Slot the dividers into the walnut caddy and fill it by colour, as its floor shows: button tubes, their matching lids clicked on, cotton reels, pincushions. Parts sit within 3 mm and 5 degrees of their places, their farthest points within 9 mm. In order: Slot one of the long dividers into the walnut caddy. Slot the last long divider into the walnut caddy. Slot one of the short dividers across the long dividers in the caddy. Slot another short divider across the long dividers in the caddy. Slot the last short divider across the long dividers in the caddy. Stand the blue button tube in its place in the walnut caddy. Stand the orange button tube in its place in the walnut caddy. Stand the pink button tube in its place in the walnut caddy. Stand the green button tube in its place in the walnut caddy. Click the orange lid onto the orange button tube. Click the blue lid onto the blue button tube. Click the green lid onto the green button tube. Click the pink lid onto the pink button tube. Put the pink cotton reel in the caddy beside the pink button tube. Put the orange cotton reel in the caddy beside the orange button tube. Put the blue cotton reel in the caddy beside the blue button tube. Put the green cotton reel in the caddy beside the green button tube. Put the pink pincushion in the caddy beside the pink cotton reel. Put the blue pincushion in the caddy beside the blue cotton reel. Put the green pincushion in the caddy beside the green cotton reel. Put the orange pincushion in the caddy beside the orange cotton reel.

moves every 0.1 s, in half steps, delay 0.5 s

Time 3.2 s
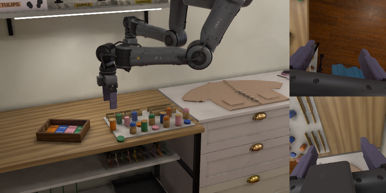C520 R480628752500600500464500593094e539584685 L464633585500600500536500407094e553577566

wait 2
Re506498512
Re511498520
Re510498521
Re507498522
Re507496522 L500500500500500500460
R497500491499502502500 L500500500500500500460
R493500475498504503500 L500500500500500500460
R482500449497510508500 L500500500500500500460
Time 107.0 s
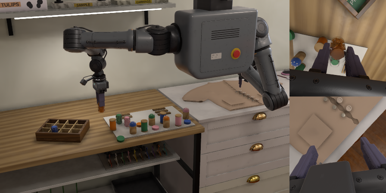C520 R654669738514588546596500471094e655650637 L438668673500600500460500592035e429569609

L403496464
L401498463
L400498465
L402498466
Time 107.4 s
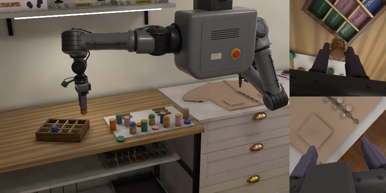C520 R654669738514588546596500471094e655650637 L417668666500600500460500592035e429570600

L406498467
L415500468e496502544
L431506474e501504547
L456514486e503508538
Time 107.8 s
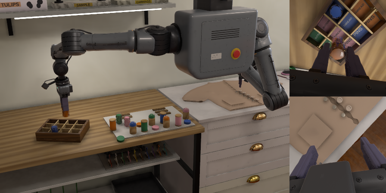C520 R654669738514588546596500471094e655650637 L395667658500600500460500592035e429570599

L480520494
L495514497
L498506499
hold
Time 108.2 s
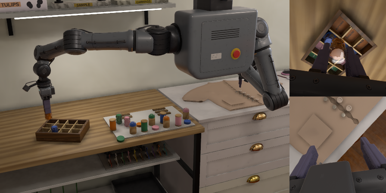C520 R654669738514588546596500471094e655650637 L375667651500600500460500592035e429571607

hold
hold
L502514501
L501530503
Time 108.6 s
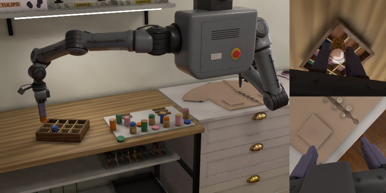C520 R654669738514588546596500471094e655650637 L371670650500600500460500592035e430573613

L499550502
L500562500
L500560500
L500548500
L500536500
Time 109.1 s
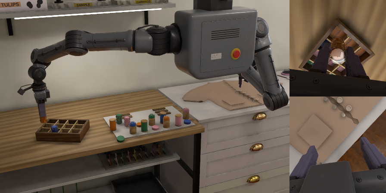C520 R654669738514588546596500471094e655650637 L371671650500600500460500592035e430573614

L500524500500500500510
L499512502
hold
L498500499
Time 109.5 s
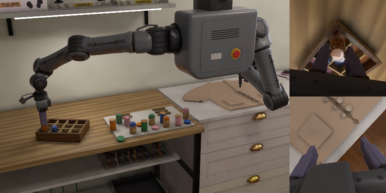C520 R654669738514588546596500470094e655650637 L371684650500600500460500592035e431581618

hold
hold
hold
hold
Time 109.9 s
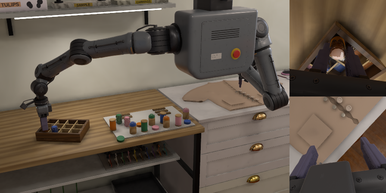C520 R654669738514588546596500471094e655650637 L371689650500600500460500592035e432585621

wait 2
L500486500
L500470500
L500448500
L508434503500500500505
L529440508
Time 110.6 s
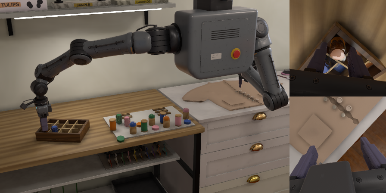C520 R654669738514588546596500471094e655650637 L371689650500600500460500592045e432585621

L556460514501502498500
L580482521501504498500
L594498526500506500500
L600504528500506500500
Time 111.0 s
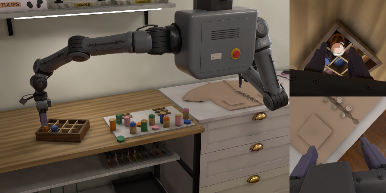C520 R654669738514588546596500471094e655650637 L371681650500600500460500592045e431580618

L600504528501506498500
L600504528499508497500
L600504528498508499500
L599504530500508500500
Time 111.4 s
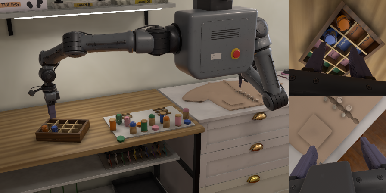C520 R654669738514588546596500471094e655650637 L384673653500600500462500593050e429573605

L598504527501508498500
L598504527501510498500
L597504528500510500500
L599502530498508499500e497498537
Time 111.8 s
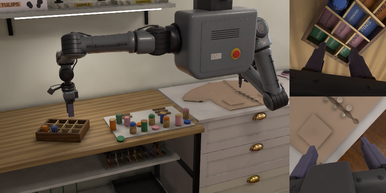C520 R654669738514588546596500471094e655650637 L407674659500600500467500594050e430573597

L600502528499508497500e498498542
L600504528501508498500e499498548
L598504527500508500500
L597502528500508500500
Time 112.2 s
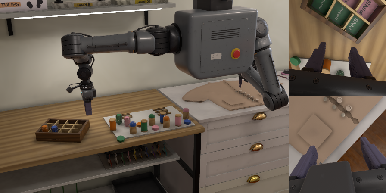C520 R654669738514588546596500471094e655650637 L429675665499600500474499596050e430574598

L595504527500506500500
L586506523500504500500
L571510520501504498500
L544518511
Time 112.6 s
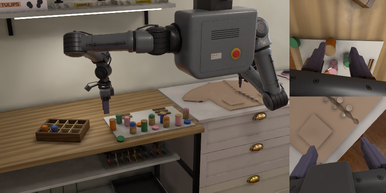C520 R654669738514588546596500471094e655650637 L451676671500600500479500598050e429573607

L518522505498502499500e506506526
L504514501
hold
hold
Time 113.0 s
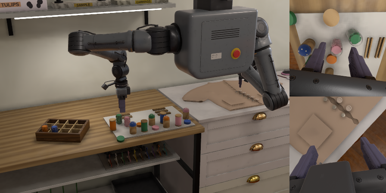C520 R654669738515588546596500470094e655650637 L471677676499600500484500599050e431575622

hold
hold
L500512500
L498524499
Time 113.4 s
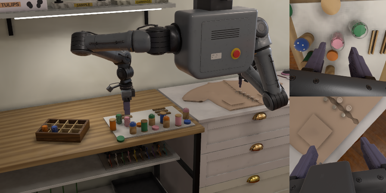C520 R654669738514588546596500471094e655650637 L475680677500600500485500599050e432577628

L498536499
L500542500
L500538500
L500526500
L500512500502500501500
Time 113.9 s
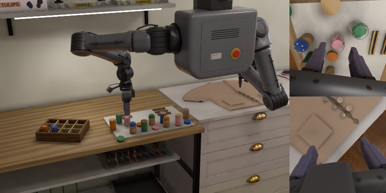C520 R654669738514588546596500471094e655650637 L475682677500600500485500599050e432578628

hold
hold
L500500500500500500482
hold
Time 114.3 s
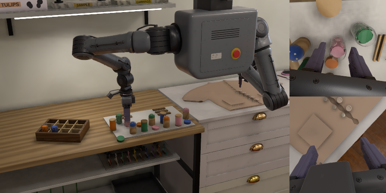C520 R654669738514588546596500471094e655650637 L475690677500600500485500599050e433582630

hold
hold
hold
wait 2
L500500500500500500496
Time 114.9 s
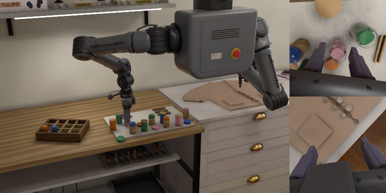C520 R654669738514588546596500471094e655650637 L475691677500600500485500599050e434583630

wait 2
L500486500
L496468499
L486442495
L474422489e487456462
L450422480
L427436472
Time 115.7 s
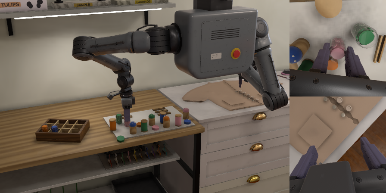C520 R654669738514588546596500471094e655650637 L475691677500600500485500599035e434583630

L411458463
L404478460
L401490460
L401494460
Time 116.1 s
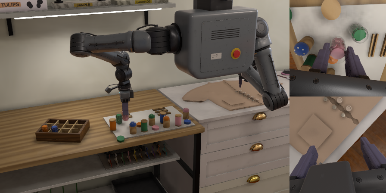C520 R654669738514588546596500471094e655650637 L472679676500600501485499599035e431576624

L399496459
L399496459
L399496459
L399494459
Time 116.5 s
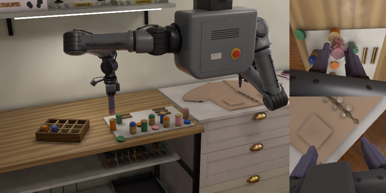C520 R654669738514588546596500471094e655650637 L453669669500600500485500599035e429572605

L399494459
L401496460
L410498465
L426502470
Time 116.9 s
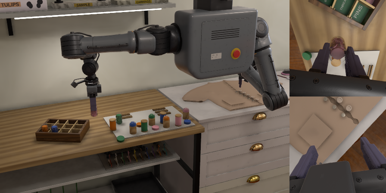C520 R654669738514588546596500471094e655650637 L431668660500600500485500599035e430572592

L454514483
L479522492
L494516498
hold
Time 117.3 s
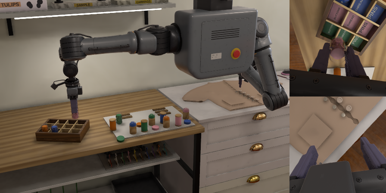C520 R654669738514588546596500471094e655650637 L408667651500600500485500599035e431573587

hold
hold
hold
L500514500
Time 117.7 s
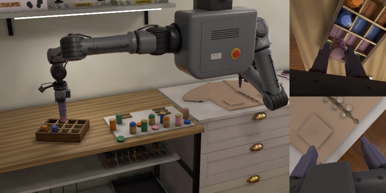C520 R654669738514588546596500471094e655650637 L397669647500600500485500599035e431573588

L500530500
L501550498
L501562498
L500560500
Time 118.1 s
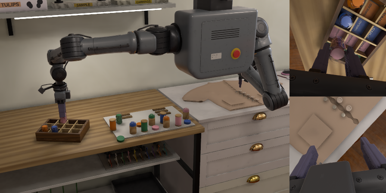C520 R654669738514588546596500471094e655650637 L397670647500600500485500599035e431573588

L499550502
L500536500
L500524500500500500510
L500510500
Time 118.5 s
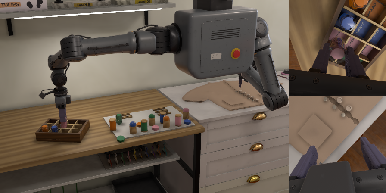C520 R654669738514588546596500470094e655650637 L397679647500600500485500599035e431575590

L500502500
hold
hold
hold
